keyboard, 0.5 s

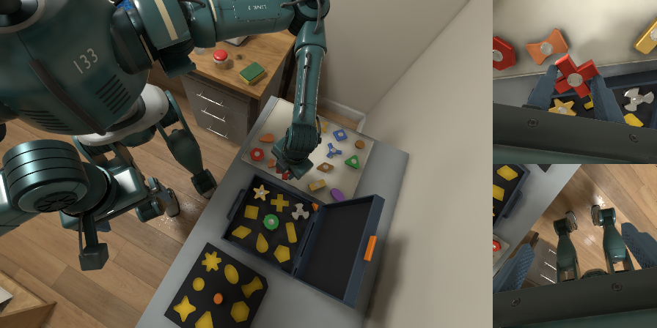R -206 438 77, 0 100 0, -88 0 -47, 110. L 130 661 243, 0 100 0, 64 0 -77, 42. Base. Camera 731, 1 93 37, 100 -1 0

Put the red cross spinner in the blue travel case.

L> a12 f14 s82 e1 x10
